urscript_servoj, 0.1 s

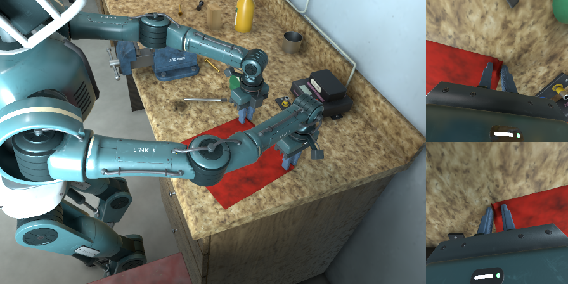R joints 81 19 -81 40 80 -87 -84, 633 -222 383, 0 0 -100, -97 -25 0, 20. L joints 82 -6 -87 37 82 -87 -32, 582 -17 383, 0 0 -100, 97 26 0, 20. Torso joints 416. Base. Camera 184 -730 1180, 25 61 -75, 94 -33 5
servoj([1.4147, 0.3295, -1.4171, 0.7048, 1.3921, -1.5241, -1.4603]) # right
rq_move(210) # right
servoj([1.4366, -0.1127, -1.5106, 0.6436, 1.4355, -1.5129, -0.5543]) # left
rq_move(209) # left
set_torso([0.416])
set_base([0.000, 0.000, 0.0000])

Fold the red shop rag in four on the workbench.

servoj([1.4046, 0.3535, -1.4142, 0.7443, 1.3928, -1.5209, -1.4413]) # right
rq_move(218) # right
servoj([1.4299, -0.1028, -1.5143, 0.6758, 1.4300, -1.5137, -0.5326]) # left
rq_move(217) # left
set_base([0.000, 0.000, 0.0003])
